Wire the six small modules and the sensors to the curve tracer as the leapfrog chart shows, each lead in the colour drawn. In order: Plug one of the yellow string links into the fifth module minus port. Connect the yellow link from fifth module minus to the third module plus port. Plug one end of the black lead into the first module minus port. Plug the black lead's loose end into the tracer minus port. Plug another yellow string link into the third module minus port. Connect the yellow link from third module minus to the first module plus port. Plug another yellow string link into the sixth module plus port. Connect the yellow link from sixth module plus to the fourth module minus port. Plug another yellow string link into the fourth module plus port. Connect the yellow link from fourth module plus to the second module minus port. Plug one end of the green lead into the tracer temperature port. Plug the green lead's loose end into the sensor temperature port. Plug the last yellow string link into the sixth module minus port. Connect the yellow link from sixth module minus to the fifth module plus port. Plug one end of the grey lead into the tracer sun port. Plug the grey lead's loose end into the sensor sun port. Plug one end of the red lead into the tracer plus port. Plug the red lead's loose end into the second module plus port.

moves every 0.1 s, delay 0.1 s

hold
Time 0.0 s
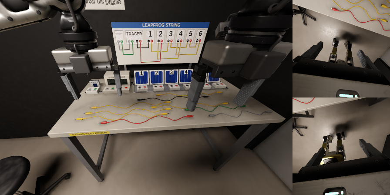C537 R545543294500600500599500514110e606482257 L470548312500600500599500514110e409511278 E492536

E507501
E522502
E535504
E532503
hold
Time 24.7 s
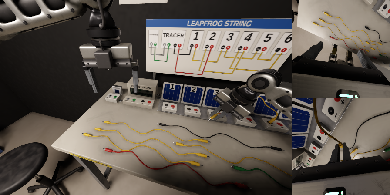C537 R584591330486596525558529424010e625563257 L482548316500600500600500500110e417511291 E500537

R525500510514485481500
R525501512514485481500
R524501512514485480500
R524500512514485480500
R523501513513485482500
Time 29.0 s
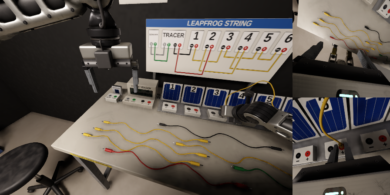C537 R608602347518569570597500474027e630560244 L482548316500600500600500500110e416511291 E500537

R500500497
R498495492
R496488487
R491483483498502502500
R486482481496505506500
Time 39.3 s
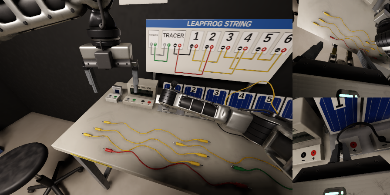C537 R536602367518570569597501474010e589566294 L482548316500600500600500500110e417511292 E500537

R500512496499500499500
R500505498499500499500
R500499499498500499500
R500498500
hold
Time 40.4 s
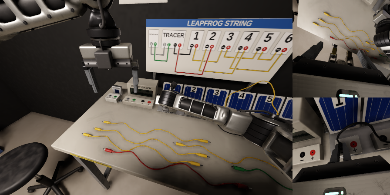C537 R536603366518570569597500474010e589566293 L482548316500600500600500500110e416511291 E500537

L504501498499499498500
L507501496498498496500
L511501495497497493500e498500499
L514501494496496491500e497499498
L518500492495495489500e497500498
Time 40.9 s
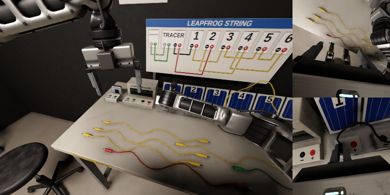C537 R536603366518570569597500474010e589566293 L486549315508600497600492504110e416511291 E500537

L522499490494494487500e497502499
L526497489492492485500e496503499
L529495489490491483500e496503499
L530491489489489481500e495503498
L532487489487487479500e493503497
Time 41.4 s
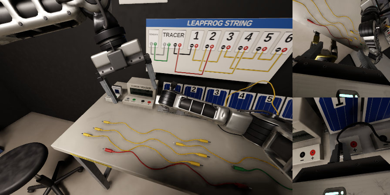C537 R536603366518570569597500474010e589566293 L499547309535592485592468521110e415512291 E500537

L533482491484485478500e494503498
L534477494482483478500e494503498
L533472498480480477500e493504497
L530468502477479476500e492505497
L526463509475477476500e492505497
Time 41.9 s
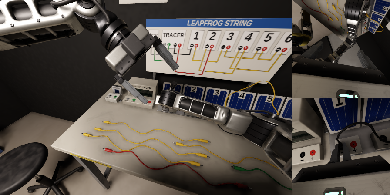C537 R536603366518570569597500474010e589566293 L518533307578559478557449565110e411513289 E500537

L522461518473476476500e493504497
L516461526471474476500e492505496
L508462534469473476500e492505496
L500465542467472476500e491505496
L491471550466471476500e492505496
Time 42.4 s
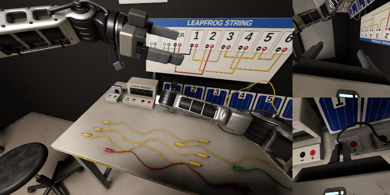C537 R536603366518570569597500474010e589566293 L525515320599516499504479598110e408515288 E500537

L483480555465470477500
L474490558464469478500
L465500558463468478500
L457512557464468479500
L451523553464467480500e493505496
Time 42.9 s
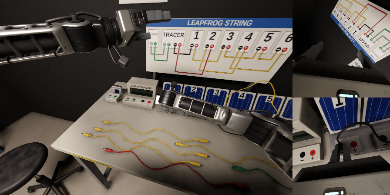C537 R536603366518570569597500474010e589566293 L512509351585494553457551574110e404517285 E500537

L447533546465467482500e493505496
L440541537465466482500
L427544531463463479500
L411541524462459472500e485502486
L402536514464457467500e482499481
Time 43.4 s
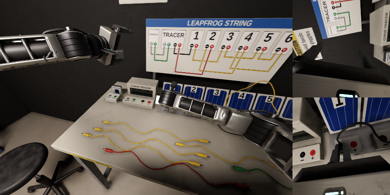C537 R536603366518570569597500474010e589566293 L473531373532525591471594484110e397520280 E500537

L403532501468456464500e481499478
L411532488471457465500e483501479
L423531477473459467500e484502479
L435529470476461469500e486502480
L446526465478463472500e488502482
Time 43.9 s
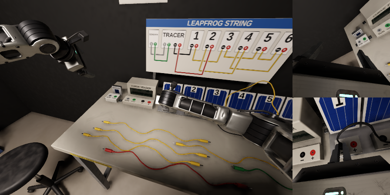C537 R536603366518570569597500474010e589566293 L432547368495563578550569448110e390521271 E500537

L456524463479466475500e490503484
L466520463481470478500e491503485
L474516464483473481500e492504486
L480512467485476484500e493504487
L485510470487480486500e495503490
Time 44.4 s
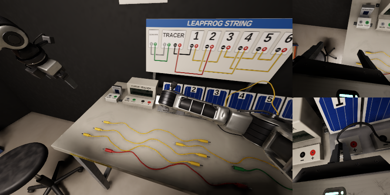C537 R536603366518570569597500474010e589566293 L411559347492590543596518478110e383523260 E500537

L490507474488484488500e496502492
L493505479490487491500e497502494
L495503484493490494500e498501495
L497502489495494496500
L498500494498497498500
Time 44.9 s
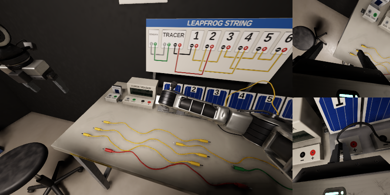C537 R536603366518570569597500474010e589566293 L408562337499596527600502498110e381524257 E500537

L499500497499499499500
L500500499
hold
hold
R500499499500500500500
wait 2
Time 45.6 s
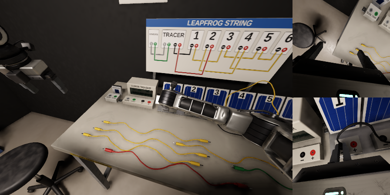C537 R536603366518570569597500474010e589566293 L408562336500597526600500500110e381524257 E500537

hold
R500500500
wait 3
R500499499500500500510
R500499499500500500516
hold
R500500498
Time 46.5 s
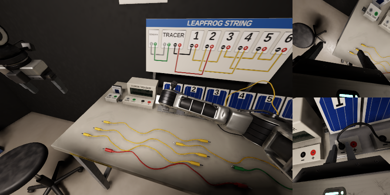C537 R536602366518570569597500474026e589566293 L408562336500597526600500500110e381524257 E500537

R499495493
R498489487
R499482480498498498500
R501479474494496497500
R508480469489492495500
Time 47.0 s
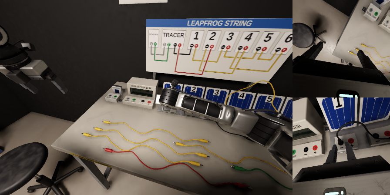C537 R535597359518571568597498476026e591565293 L408562336500597526600500500110e381524257 E500537

R515483467485489492500
R521486466481487490500e521480495
R525487466478485489500
R530489468477484489500
R534493471478484489500e522478490
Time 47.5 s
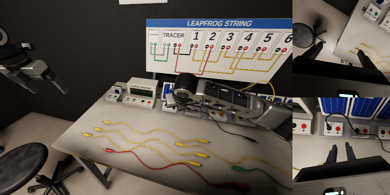C537 R545589342517587547598479503026e601556290 L408562336500597526600500500110e381524257 E500537

R540496476478484489500e525473487
R544498479477484489500e523472486
R547500482477485489500e521472485
R547500483478485489500e518476485
R548499483478485489500e515478487
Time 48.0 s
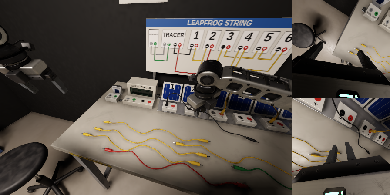C537 R570587329528595513584469545026e615540282 L408562336500597526600500500110e381524257 E500537

R548499484478485489503e511477487 Le500498500
R548499485478484489500e508475489
R547498485479484489505e506475490
R546497486479484489500e504479492
R545497487479485489507e502481494
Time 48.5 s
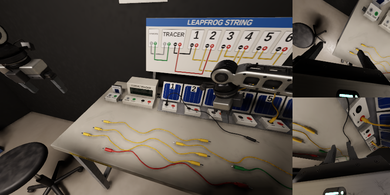C537 R593586321545589489563477574033e619530276 L408562336500597526600500500110e381524257 E500537

R543498488479485489500e501488496
R539497490480486490503e501494497
R531501493484489492500e501501499
R521505495489491494500
R512509497494495496500
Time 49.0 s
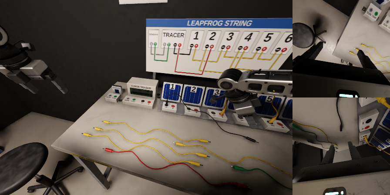C537 R614586316563573474540498592043e620525274 L408562336500597526600500500110e381524257 E500537

R505512499
R501510501
R499506500
hold
hold
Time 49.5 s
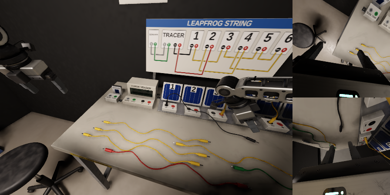C537 R616591316566571474537500593043e620528275 L408562336500597526600500500110e381524257 E500537

hold
R503507500500502500497
R507515499500506500489
R512524498500510500500
R514529497500512500493
R514531497500513500500
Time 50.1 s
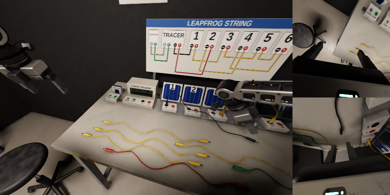C537 R619598315562571467547500588025e619532277 L408562336500597526600500500110e381524257 E500537

R513530497500512500500
R510524497500508500500
R507517498500504501500e498506502
R504510498e499502501
R502507498e500501500
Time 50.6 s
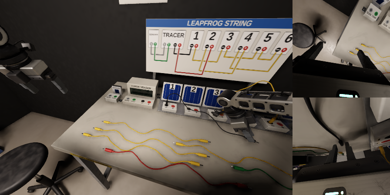C537 R624610314556571457560501580025e618537278 L408562336500597526600500500110e381524257 E500537

R501503499
hold
hold
R501501500500500500475
hold
hold
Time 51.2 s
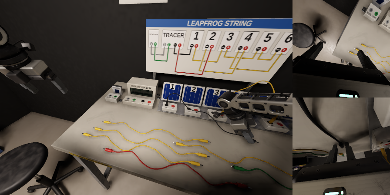C537 R625612313556571457560500580011e618537279 L408562336500597526600500500110e381524257 E500537

hold
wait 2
R500497499
R499492500
R493483502503501501500
R483476505506503503500
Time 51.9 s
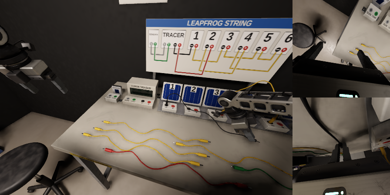C537 R624608314556572458561499580010e618536277 L408562336500597526600500500110e381524257 E500537

R470470510511506505500
R458469513515508507500
R448470516518509509500e499485499
R442474518519510510500e495486504
R438480520520510511500e492489508
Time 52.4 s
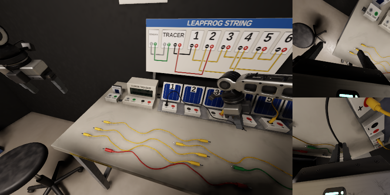C537 R604594320542586472570488570010e619530276 L408562336500597526600500500110e381524257 E500537

R437488521520510511500e490492510
R435495521520510510500
R433499522519510510500
R432501522519510511500
R432501522520510511500e476499521
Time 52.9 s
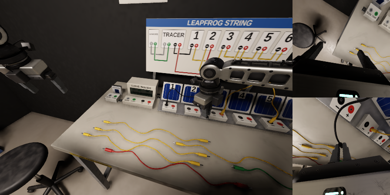C537 R569589331522598500585481549010e612526283 L408562336500597526600500500110e381524257 E500537

R432501522520509510500e474499521
R433500523520509510500e470501522
R434500523520509510500e466503522
R435500525521510510500e463503521
R438501531521510511500e459506520
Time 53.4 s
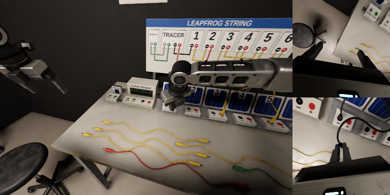C537 R534589343507594533595483526010e597526295 L408562336500597526600500500110e381524257 E500537

R442501537521510511500
R447503543521510510500
R453504547520509509500
R463506546517507508500
R474508541513505506500e466515505
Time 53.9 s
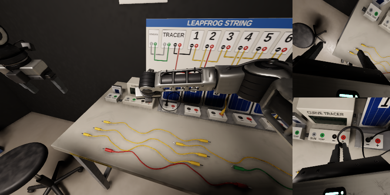C537 R505590364500577563600496504010e574532304 L408562336500597526600500500110e381524257 E500537

R486511530508503503500
R495512520504501501500
R500511511
R501508504
R501505501
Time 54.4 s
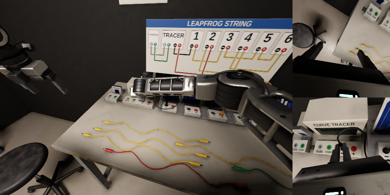C537 R500595376500571571600501500010e562539305 L408562336500597526600500500110e381524256 E500537

R500503500
R500502500
hold
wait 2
R501501500
R501503500
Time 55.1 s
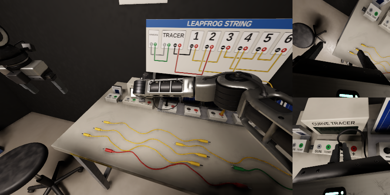C537 R500597376500571571600500500010e562540305 L408562336500597526600500500110e381524257 E500537

R500505500501500500500
R500506500
R500507500
R500508500
R500511500497500500500
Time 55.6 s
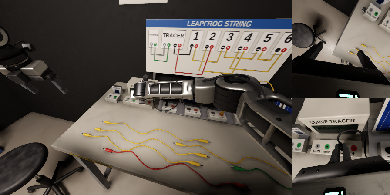C537 R500599376500570571600500500010e562542305 L408562336500597526600500500110e381524257 E500537

R501515499494500500500
R502518498492500500500
R502519497493500499500
R502519497496500499500
R502515496500500499500
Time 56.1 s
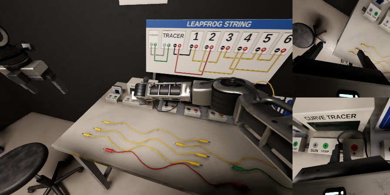C537 R500603377499574568600501501011e561544305 L408562336500597526600500500110e381524257 E500537

R502514496501500500500e502503500
R502512497501500500500e499501501
R501505499500501499500
R501499500499501499500
R500498500
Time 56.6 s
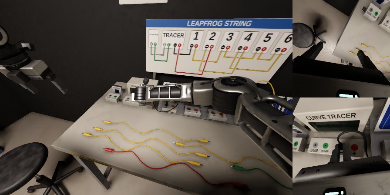C537 R500603376499569572600500500010e561543305 L408562336500597526600500500110e381524257 E500537

R500498500500500500500
hold
hold
R501498500500500500510
R501498500500500500516
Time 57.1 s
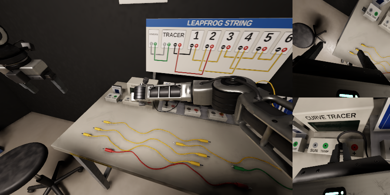C537 R500603376499570571600500500011e561543305 L408562336500597526600500500110e381524256 E500537

R500500499
R500500497
R500494491
R502487486500500499500
R505482479497497497500
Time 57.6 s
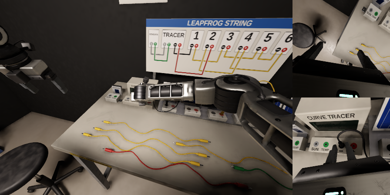C537 R500599372500570572600500501026e564541305 L408562336500597526600500500110e381524257 E500537

R510481473493495494500
R518484471488491491500
R524489470484488488500e523477496
R529492471481486485500
R531493471480484483500
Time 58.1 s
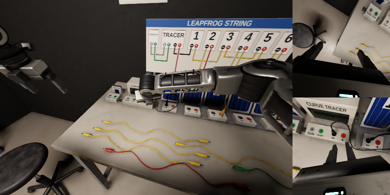C537 R509592359501582557598487517026e573533304 L408562336500597526600500500110e381524257 E500537

R532493471479483483500
R532493470479484484503
R533493470479484484500
R534495471479484483500
R533499471479484483500
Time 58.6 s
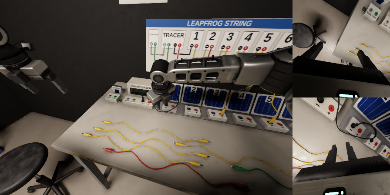C537 R526588343516595527580472552029e582525301 L408562336500597526600500500110e381524257 E500537

R533503471479484483505e503495498
R534506471479484483500e503496498
R535508471479484483504
R534509472479484483500
R534509473479484483504e500500500
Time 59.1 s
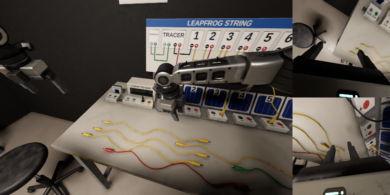C537 R544590328542591500551477583038e585523299 L408562336500597526600500500110e381524257 E500537

R533509473480484484500e495492500
R531508475481485485500e494491500
R525510480485488487500e494499502
R519512486489492490500
R511513492493496494500
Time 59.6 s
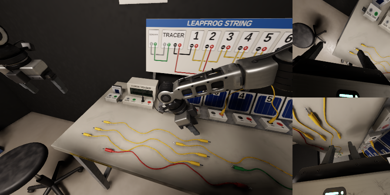C537 R560596315566574487524496597042e583522300 L408562336500597526600500500110e381524257 E500537

R505513496497498498500
R501510499
R500507500
hold
hold
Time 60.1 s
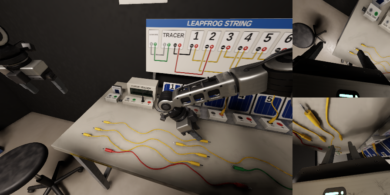C537 R562601314569571485521500598042e582526301 L408562336500597526600500500110e381524257 E500537

hold
R505505499500500500495
R510511498500499500483
R516516497
R518519496
R515517497
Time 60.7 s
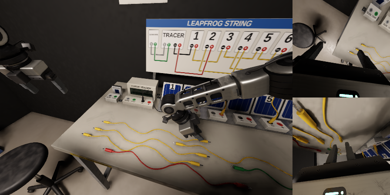C537 R566605313569571486520500598025e585528300 L408562336500597526600500500110e381524257 E500537

R509513498
R504509499
R503506500
R502503500
hold
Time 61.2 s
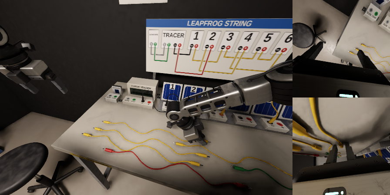C537 R571612312569571486520500598025e588531300 L408562336500597526600500500110e381524257 E500537

R500501500500500500474
hold
hold
hold
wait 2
R500497500
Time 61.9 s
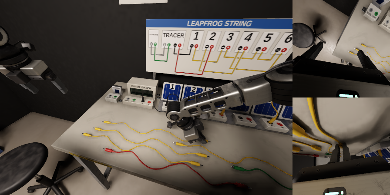C537 R571612312569571486520500598010e588531300 L408562336500597526600500500110e381524257 E500537

R500492500
R501485501503502501500e506487496
R503481503506505503500e511483493
R505480506510509506500
R507482509514513509500
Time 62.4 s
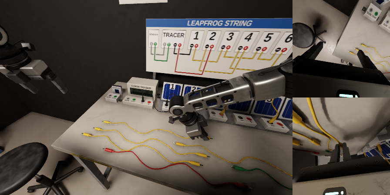C537 R572605313566574487525495597010e590527298 L408562336500597526600500500110e381524257 E500537

R509485511518515511500
R510487512520516512500
R510487513520517513500
R510486513520518513500
R511486513520518513500
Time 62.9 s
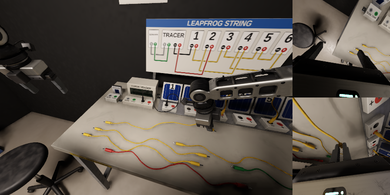C537 R576597319546589499555473579010e607521287 L408562336500597526600500500110e381524257 E500537

R511487514521517512500
R511487515521517512500e524500472
R511488515520518513500
R512491515520518513500
R513495516521517512500
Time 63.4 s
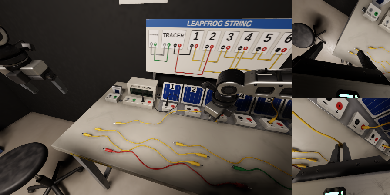C537 R582591327527594522584466543010e621521272 L408562336500597526600500500110e381524257 E500537

R514498517521517512500
R515500517521517513500
R516501517521517513500
R516501517520517513500
R516501518519517512500
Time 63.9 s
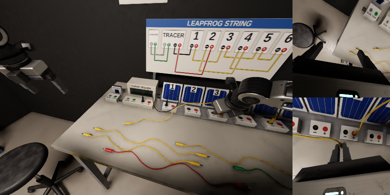C537 R591590337517583553598482498010e630530256 L408562336500597526600500500110e381524257 E500537

R516501519519516511500
R514504520515513509500
R512507521511509507500
R509509519506505504500
R506510514503502501500
